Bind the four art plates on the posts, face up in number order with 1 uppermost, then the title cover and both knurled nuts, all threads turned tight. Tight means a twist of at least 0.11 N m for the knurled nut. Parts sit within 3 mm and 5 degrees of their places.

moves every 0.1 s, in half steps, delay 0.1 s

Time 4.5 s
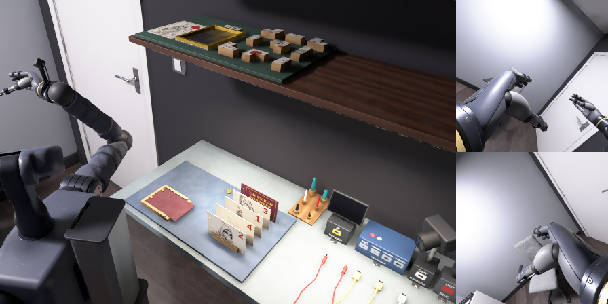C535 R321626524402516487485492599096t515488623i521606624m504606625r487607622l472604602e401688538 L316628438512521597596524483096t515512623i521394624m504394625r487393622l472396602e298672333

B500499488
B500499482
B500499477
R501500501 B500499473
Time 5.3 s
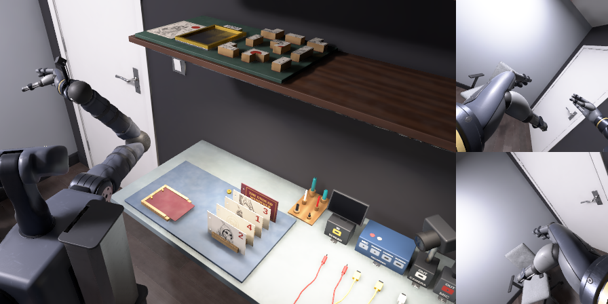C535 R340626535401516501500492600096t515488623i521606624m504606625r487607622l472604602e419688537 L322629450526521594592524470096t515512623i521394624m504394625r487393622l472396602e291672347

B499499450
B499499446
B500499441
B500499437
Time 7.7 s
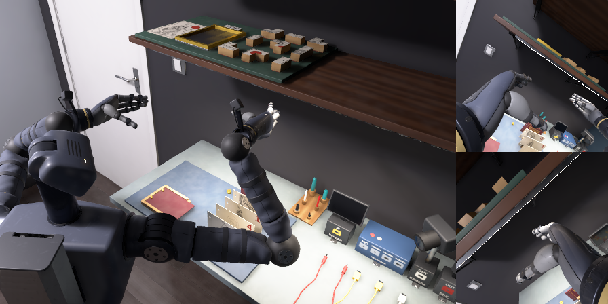C535 R526626487482516597598492520096t515488623i521606624m504606625r487607622l472604602e543689413 L439629488598521493488524404096t515512623i521394624m504394625r487393622l472396602e330672498

B499498424
B499498427
B498498430
B498497432
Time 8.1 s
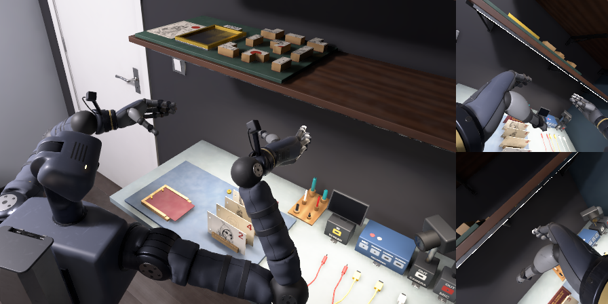C535 R543626457504516599600492497096t515488623i521606624m504606625r487607622l472604602e542689381 L459629478593521471467524409096t515512623i521394624m504394625r487393622l472396602e355672513

B498497434
B498497438
L499500501 B497497443
B498497446
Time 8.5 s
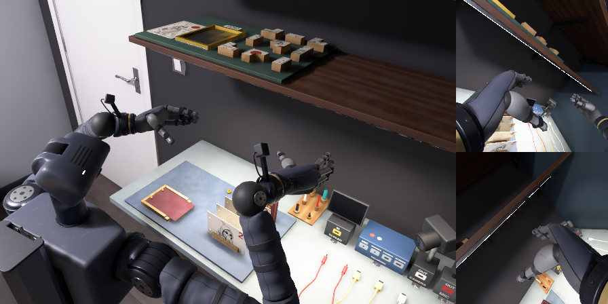C535 R551626429523516596597492478096t515488623i521606624m504606625r487607622l472604602e536689354 L473629466586521454450524417096t515512623i521394624m504394625r487393622l472396602e379672521

B498497449
B498497455
R500500503 B498497460
B499497463
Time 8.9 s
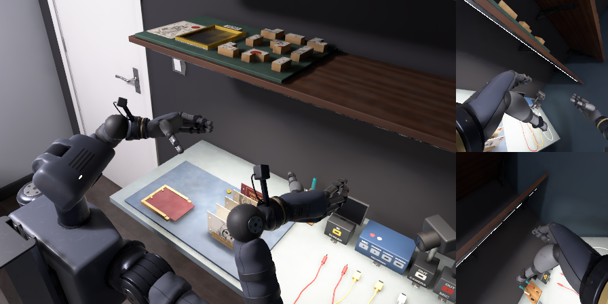C535 R554626407537516591593492464096t515488623i521606624m504606625r487607622l472604602e527689334 L482629455579521442438524425096t515512623i521394624m504394625r487393622l472396602e397672523

B499497468
L499500501 B499497474
B499497479
B500497484
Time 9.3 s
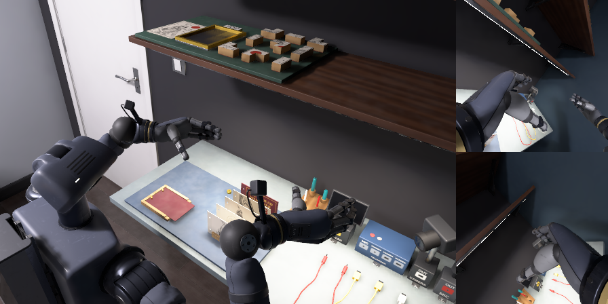C535 R554626394545516588589492455096t515488623i521606624m504606625r487607622l472604602e520689322 L487629448573521435431524431096t515512623i521394624m504394625r487393622l472396602e410672523

R499500504 B500497489
L499500501 B500497494
hold
hold
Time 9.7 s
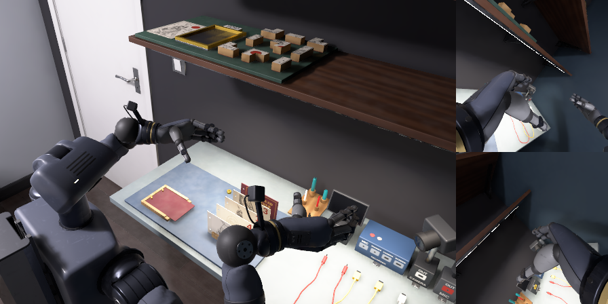C535 R554626390548516586588492453096t515488623i521606624m504606625r487607622l472604602e517688318 L488629445571521432429524433096t515512623i521394624m504394625r487393622l472396602e414672523

hold
hold
B500500500
R500490500e500492500 L500490500e500492500
R500474500e500476500 L500474500e500476500
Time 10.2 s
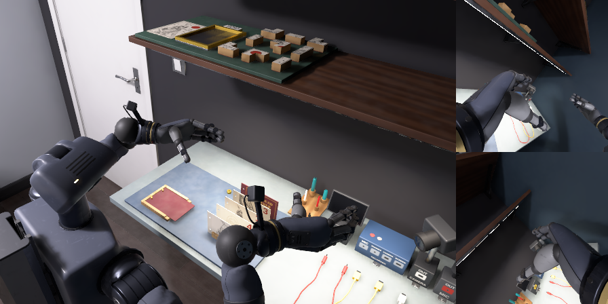C535 R554626390548516586588492453096t515488623i521606624m504606625r487607622l472604602e517688318 L488629445571521432429524433096t515512623i521394624m504394625r487393622l472396602e414672523

R497460500e500460500 L499460499e500460500
R497452500e500452500 L497452500e500452500
R500450500e500450500 L499450501e500452500
R500456500e500456500 L500456500e500456500
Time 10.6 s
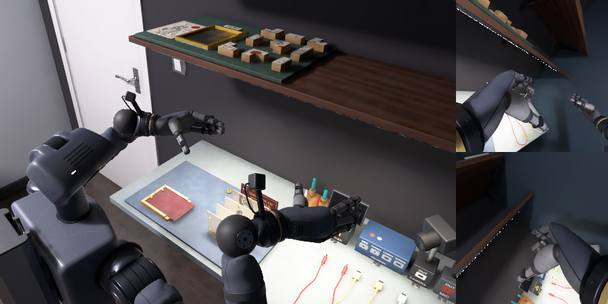C535 R554618390548516586588492453096t515488623i521606624m504606625r487607622l472604602e517680317 L488621445571521432429524433096t515512623i521394624m504394625r487393622l472396602e414665522

R500468500e500468500 L500468500e499466501
Re500486500 L500484500e499482501
hold
hold
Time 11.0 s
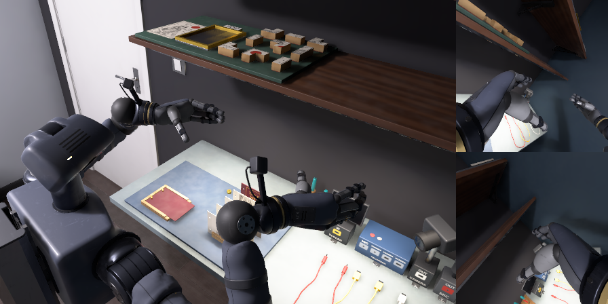C535 R554611390548516586588492453096t515488623i521606624m504606625r487607622l472604602e517673317 L488614445571521432429524433096t515512623i521394624m504394625r487393622l472396602e414657523

hold
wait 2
R500498500 Lr500501500
Li501500500m501500500r500518501l500505503
Li502500500r501547490l503533506
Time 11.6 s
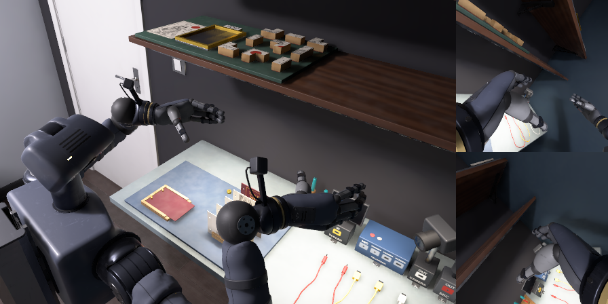C535 R554611390548516586588492453096t515488623i521606624m504606625r487607622l472604602e517673317 L488614445571521432429524433096t515512623i521394624m504394625r487393622l472396602e414657523

Lm502500500r502563461l507560489
Li502500500r502545450l507558460
Lr501518457l502530454
Ll501505469
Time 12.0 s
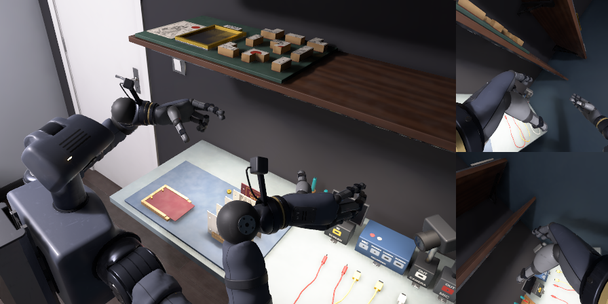C535 R554611390548516586588492453096t515488623i521606624m504606625r487607622l472604602e517673317 L488614445571521432429524433096t515512623i523395624m506394625r489458587l478456592e414657523

Lr501500493l501499491
Ll501501497
Rr500499500 Lr500500499l500500498
Ri501500500m501500500r500482501l500495503 Lr500500499l500500498
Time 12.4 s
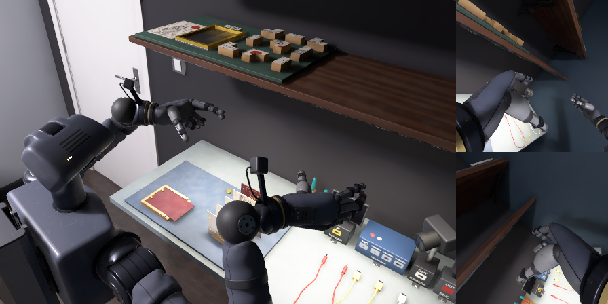C535 R554611390548516586588492453096t515488623i521606624m504606625r487607622l472604602e517673317 L488614445571521432429524433096t515512623i524395624m506394625r490460567l479462561e414657523

Ri502500500r501452490l503467506 Ll500499499
Rm502500500r502437461l507440489
Ri502500500r502456449l507442460
Rr501482461l502470454
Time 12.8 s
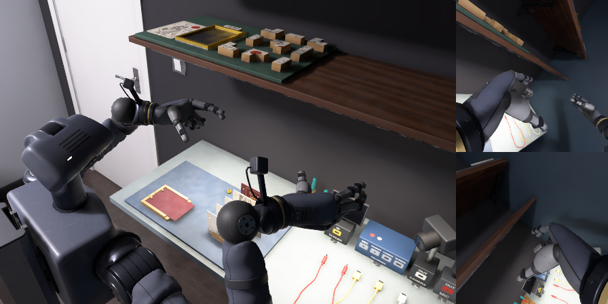C535 R554611390548516586588492453096t515488623i523605624m505606625r489547598l477555602e517673317 L488614445571521432429524433096t515512623i524395624m506394625r490460566l478461560e414657523

Rr501498480l500494469
Rl501502489
Rt500503501i500494501m500497500r500500495l501500496 Lt500497501i500506501m500503500
Rt500511501i500485501m500488500l501500498 Lt500489501i500515501m500512500
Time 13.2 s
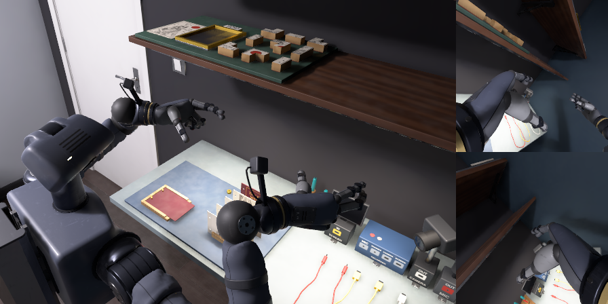C535 R554611390548516586588492453096t515488623i524605624m506606625r490540568l478539561e517673317 L488614445571521432429524433096t515512623i524395624m506394625r490460566l478461560e414657523

Rt500511501i500486501m500488500 Lt500488501i500514501m500512500
Rt500512500i500489500m500488500 Lt500488500i500511500m500512500
Rt500511500i500489500m500488500 Lt500489500i500511500m500512500
Rt500513500i500489500m500488500 Lt500487500i500511500m500512500
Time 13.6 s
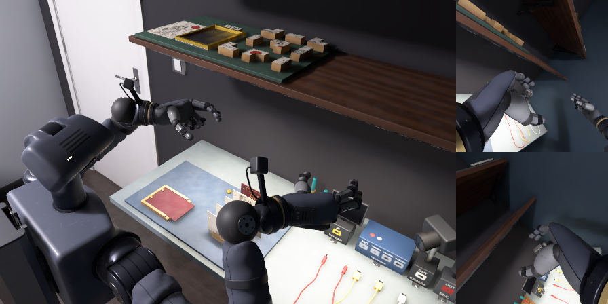C535 R554611390548516586588492453074t515501624i524588626m506592625r490540566l479539560e517673317 L488614445571521432429524433073t515498624i524412626m506408625r490460566l478461560e414657523

Rt500514500i500489500m500488500 Lt500486500i500511500m500512500
Rt500512500i500488500m500488500 Lt500488500i500512500m500512500
Rt500510500i500488500m500488500 Lt500490500i500505500m500512500
Rt500509500i500488500m500488500 Lt500492500i500505500m500505500
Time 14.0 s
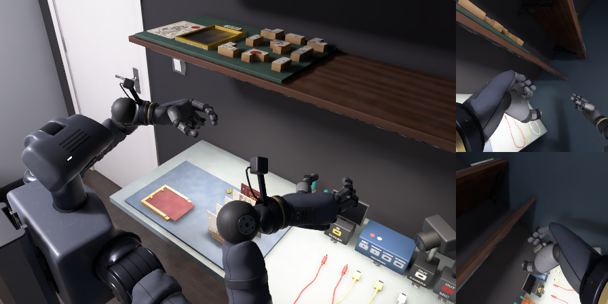C535 R554611390548516586588492453043t515517624i524574626m506577625r490540566l479539560e517673317 L488614445571521432429524433043t515483624i524426626m506424625r490460566l478461560e414657523

Rt500509500i500493500m500489500 Lt500498500m500504500
Rt500510500i500495500m500495500 Li500502500m500501500
Rt500504500m500496500 L499502499499502501500t500496499i500504499m500504499r500500499l500500499
Rt500504500 L497506497496504504500t500499500i500501500m500501500r499500500
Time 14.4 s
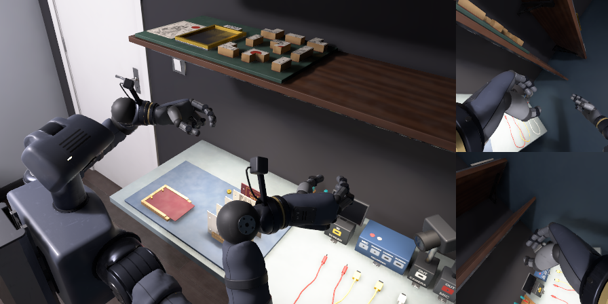C535 R554611390548516586588492453022t515528625i524564626m506565625r490540566l479539560e517673317 L488614445571521432429524433035t515479624i524429626m506429625r490460566l478461560e414657523

Rt500503499i500498499m500497499 L496510496495506506500t500495499i500503499m500502499r500500499e490502507
Rt500502500i500500499m500499500 L494514495490510507500t500500501i500499500m500499500r500500501l501500500e488504508
Ri500501500 L491518492488512510500e486508509
L487522491485516513500e482512511
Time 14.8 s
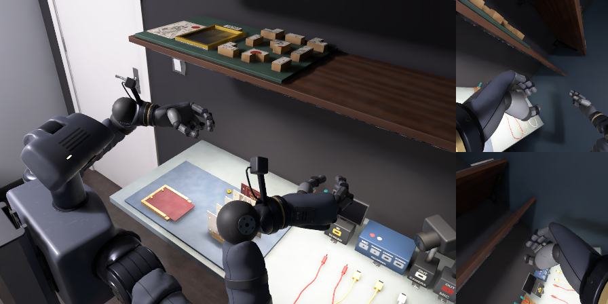C535 R554611390548516586588492453017t515530624i524562625m506563625r490540566l479539560e517673318 L487616444565520427424517437030t515476624i524431625m506430625r490460566l479461559e413658523

L485522489482518516500t500501500e481508509
L481522488478520518500e475510512
L478522488474520519500e474514514
L475520488468522523500e472514512
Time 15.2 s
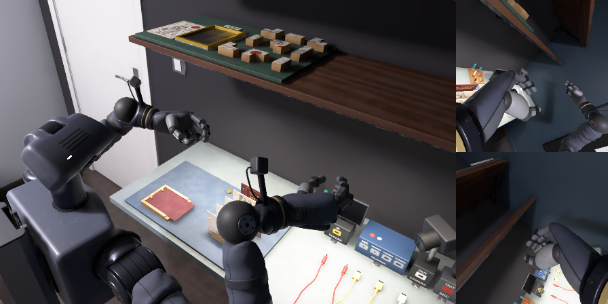C535 R554611390548516586588492453018t515530625i524564626m506563626r490540566l479539560e517674318 L483621441552515416415498447032t515477625i524430625m506430625r490460566l479461559e408660526

L470516489464524524500e465512514
L466512490461524527500e467514513
L463508493457524529500e464516513
L463502496452524529500e458518513
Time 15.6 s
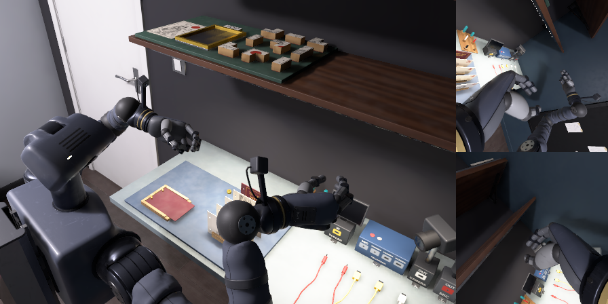C535 R554611390548516586588492453018t515530625i524564626m506563626r490540566l479539560e517673318 L475623438536499407411469467032t515477625i524430625m506430625r490460566l479461559e402663529

Re500500500 L462494500447522530500e455516513
L462486509442522534500e454516512
Re500498500 L465478517438520535500e452518510
L470472527433518534500e451520509
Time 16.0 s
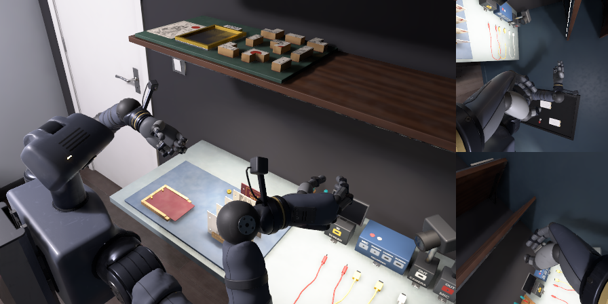C535 R554611390548516586588492453018t515530625i524564626m506563626r490540566l479539560e517674318 L467620439525466409419441500032t515477625i524430625m506430625r490460566l479461559e392667531

L475470536429516535500e447520508
L482466549425512537500e445518507
L488468560422510540500e449518502
L496472572420508540500e449516499
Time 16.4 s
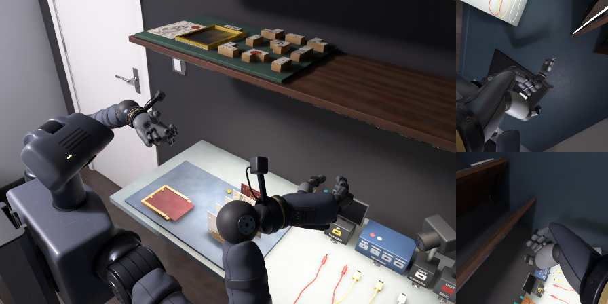C535 R554611390548516586588492453018t515530625i524564626m506563626r490540566l479539560e517673318 L462612449531430436440433543032t515477625i524430625m506430625r490460566l479461559e380670533

L505478586417504540500e443516500
L511490597415500542500e443514497
L514502606414496540500e442514495
L517518611414494540500
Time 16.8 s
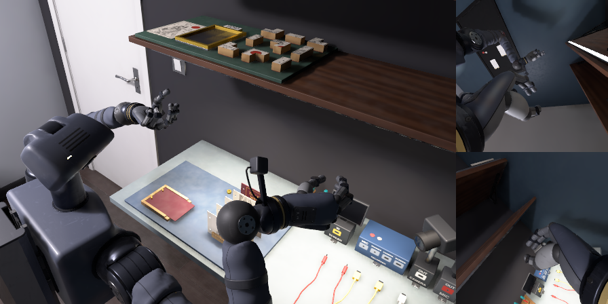C535 R554611390548516586588492453018t515530625i524564626m506563626r490540566l479539560e517673318 L465608471555418485458458580032t515477625i524430625m506430625r490460566l479461559e368673533

L517536614414492543500
L515552614414488543500e442506490
L509568611415484542500
L503586606417482543500
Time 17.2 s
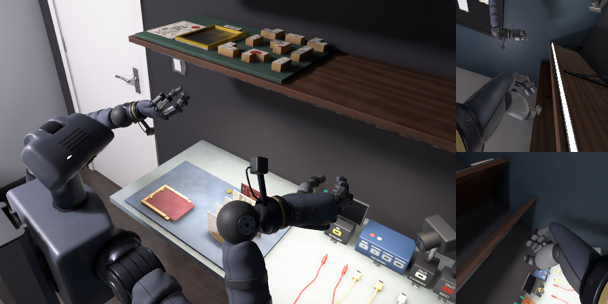C535 R554611390548516586588492453018t515530625i524564626m506563626r490540566l479539560e517674318 L469618498577447537458502591032t515477625i524430625m506430625r490460566l479461559e356674531

L495598596418480542500e450498484
L486608583421480541500e453502484
L476616568424480541500e452494481
L465618555428478543500e455494481
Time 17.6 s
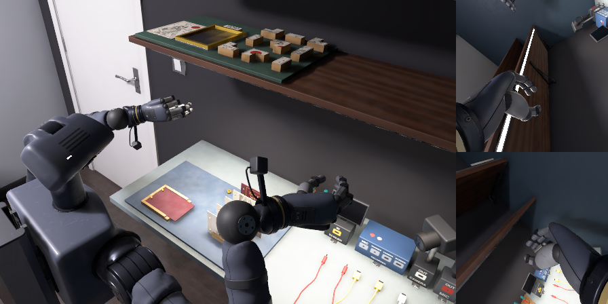C535 R554611390548516586588492453018t515530625i524564626m506563626r490540566l479539560e517674318 L467643519577504564440537571032t515477625i524430625m506430625r490460567l479461559e344674527

L456616541432478541500
L452614526434478540500
L445608512438478538500
L442600501444478538500
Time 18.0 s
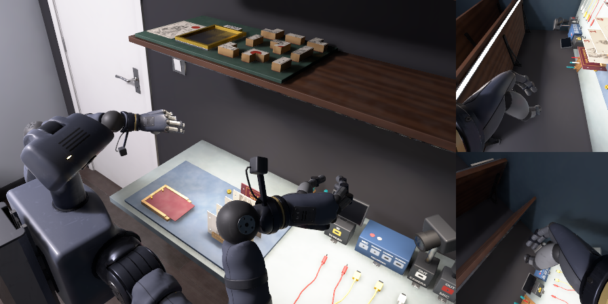C535 R554611390548516586588492453018t515530625i524564626m506563626r490540566l479539560e517673318 L457670527557557559418543538032t515477625i524430625m506430625r490460567l479461559e335673523

L439590493446480538500
L438578484450482533500
L441568478455484532500
L444558475460486529500
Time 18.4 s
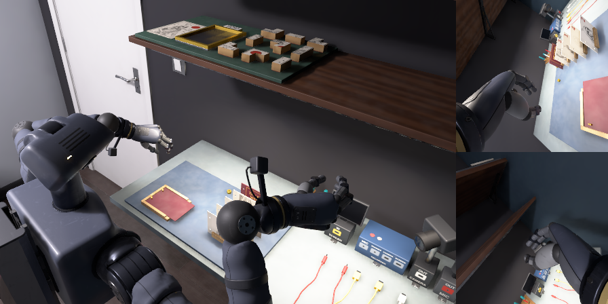C535 R554611390548516586588492453018t515530625i524564626m506563626r490540566l479539560e517673318 L442690524531588537405529510032t515477625i524430625m506430625r490460567l479461559e327670518

L449548475463486526500
L454540474467488524500
L458530475473490521500
L465524479477492517500
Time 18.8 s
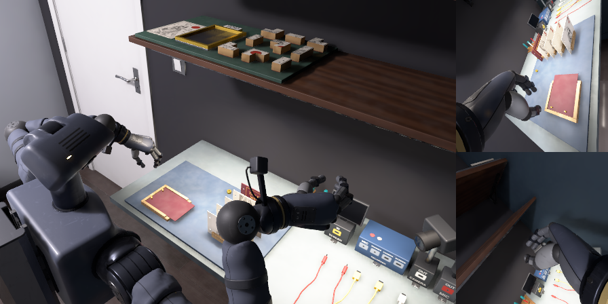C535 R554611390548516586588492453018t515530625i524564626m506563626r490540566l479539560e517673318 L431701517511599514401511495032t515477625i524430625m506430625r490460567l479461559e323668515

L471518481482494513500
L478512485488496510500
L487508491490498507500
L494504495
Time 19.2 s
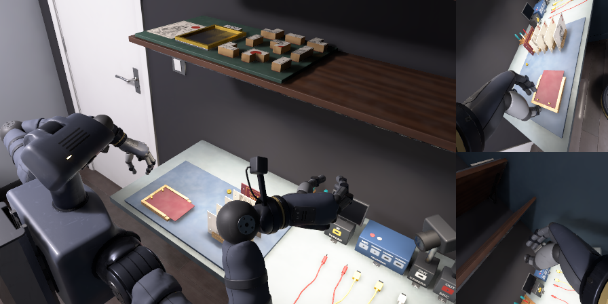C535 R554611390548516586588492453018t515530625i524564626m506563626r490540566l479539560e517673318 L424704513501600502401501490032t515477625i524430625m506430625r490460567l479461559e321667513

hold
hold
R498520511500492500500 L511502515500498500500
R497542527499482501500 L524504533
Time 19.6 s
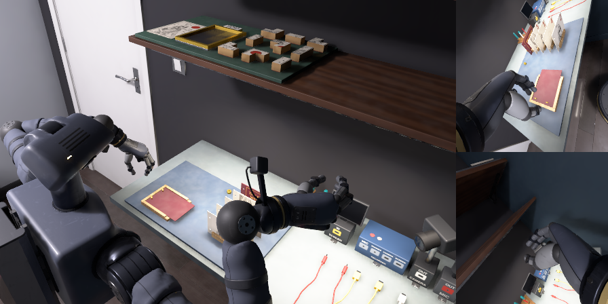C535 R554611390547516587588491453018t515530625i524564626m506563626r490540566l479539560e517673318 L424705513500600500401500490032t515477625i524430625m506430625r490460567l479461559e321667513

R497566541497472503500 L540508551
R496582551496466502500 L551508566
R495590558497464500500 L555510573
R492590558497462500500 L557510574
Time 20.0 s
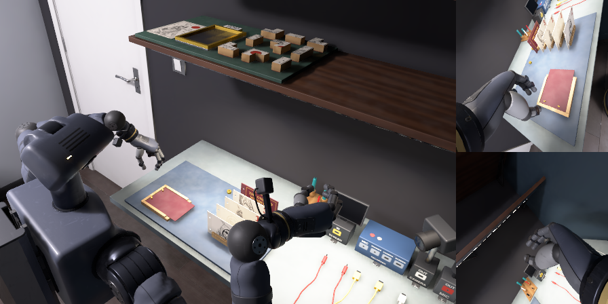C535 R552626400528519594596492474018t515530625i524564626m506563626r490540566l479539560e516687320 L433706525500600500401500489032t515477625i524430625m506430625r490460567l479461559e329672519

R492590556496462502500e471576514 L552508567
R494590557497462503500e468564508 L545506560
R494590557497462503500 L533504544
R492590558496464502500 L521502527
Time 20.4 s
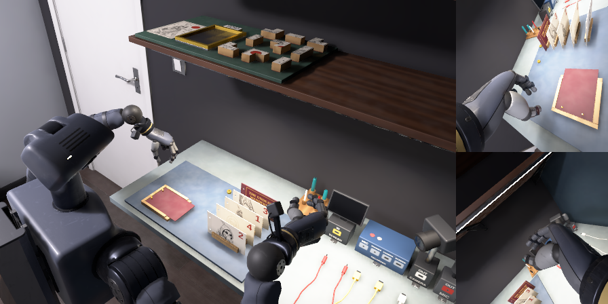C535 R549646413499521598600493502018t515530625i524564626m506563626r490540566l479539560e510704323 L444708539500600500401500489032t515477625i524430625m506430625r490460567l479461559e342678526

R494590560496464502500 L509502514
R494590560497462503500
R494592560497462503500 L500500500
R494592560496464502500
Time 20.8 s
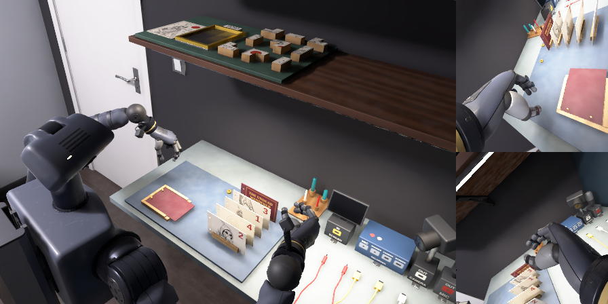C535 R547666426472523593595495530018t515530625i524564626m506563626r490540566l479539560e505713325 L446708541500600500401500489032t515477625i524430625m506430625r490460567l479461559e346679527

R494590560496464502500
R494590560497462500500
R493592561497462500500
R493590561496464502500
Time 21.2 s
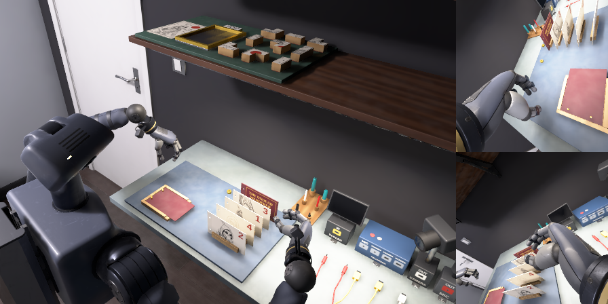C535 R544686439447524581583497556018t515530625i524564626m506563626r490540566l479539560e506718331 L446708541500600500401500489032t515477625i524430625m506430625r490460567l479461559e346679527

R492586558496466502500
R494578554497468500500
R495558541497476500500
R495536526497486500500
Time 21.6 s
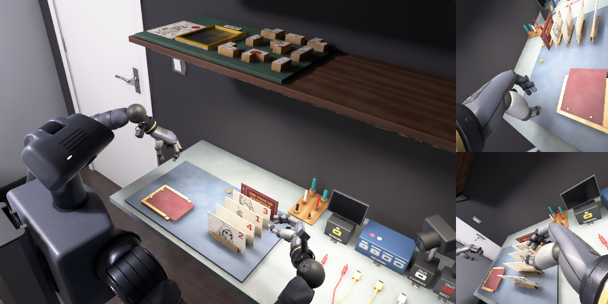C535 R542704451428525564566499575018t515530625i524564626m506563626r490540566l479539560e510723345 L446708541500600500401500489032t515477625i524430625m506430625r490460567l479461559e346679527

R498518511499494499500
hold
hold
hold
hold
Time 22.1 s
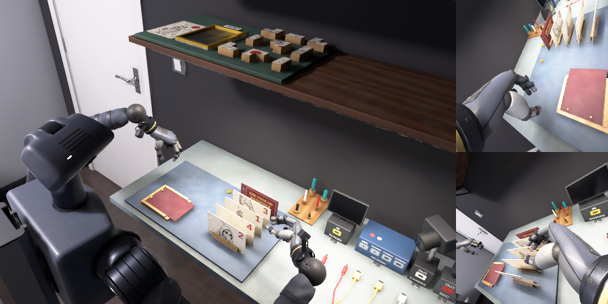C535 R542708453425526561563500578018t515530625i524564626m506563626r490540566l479539560e511724350 L446708541500600500401500489032t515477625i524430625m506430625r490460567l479461559e346679527

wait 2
R496514502 L497520500
R490532507500498500500 L496544499
R485552513 L496564499
R481564518 L496570499
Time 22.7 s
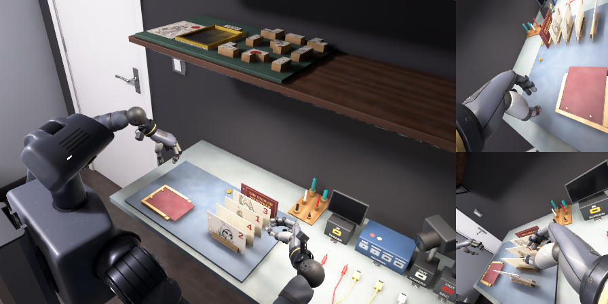C535 R541711453425526560563500578018t515530625i524564626m506563626r490540566l479539560e510725350 L445713541500600500401500489032t515477625i524430625m506430625r490460567l479461559e345680526

R475566521 L497558500
R471558522 L499538499
R477544519 L499520499
R482528513
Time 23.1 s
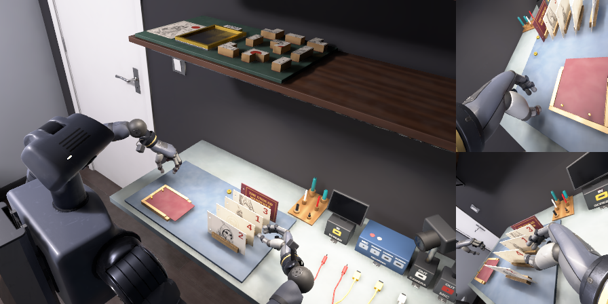C535 R536724458424526560562500578018t515530625i524564626m506563626r490540566l479539560e504731352 L445725541500600500401500489032t515477625i524430625m506430625r490460567l479461559e343683525

R490514507
hold
hold
hold
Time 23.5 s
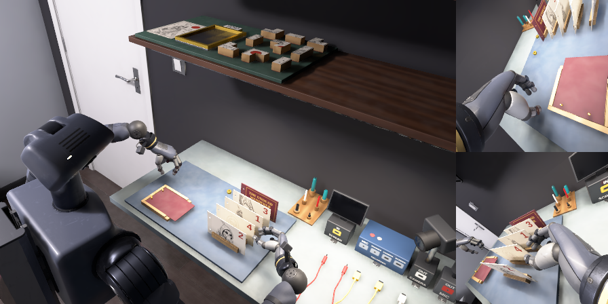C535 R533728460424526560562500578018t515530625i524564626m506563626r490540566l479539560e502733353 L445726541500600500401500489032t515477625i524430625m506430625r490460567l479461559e343684525

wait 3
R486504509
R475508518
R474510519
R478508518
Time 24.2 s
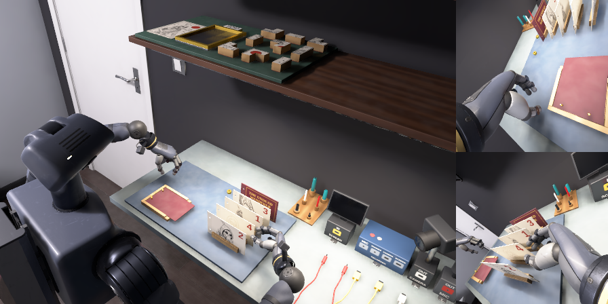C535 R531729461424526560562500578018t515530625i524564626m506563626r490540566l479539560e501733354 L445726541500600500401500489032t515477625i524430625m506430625r490460567l479461559e343684525

R486504509
hold
hold
Rt500505500i500495500m500495500
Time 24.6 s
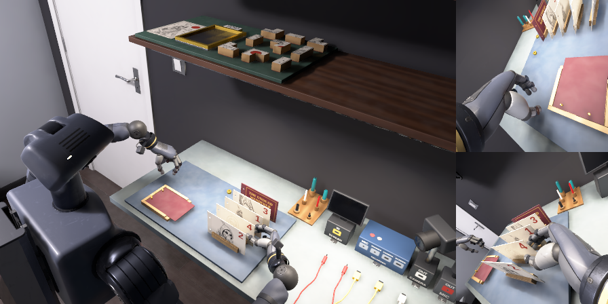C535 R528730464424526560562500578018t515530625i524564626m506563626r490540566l479539560e500735355 L445726541500600500401500489032t515477625i524430625m506430625r490460567l479461559e343684525

Ri500494500
Rt500505500i500494500m500494500
Rt500505500i500494500m500494500
Rt500505500i500494500m500494500
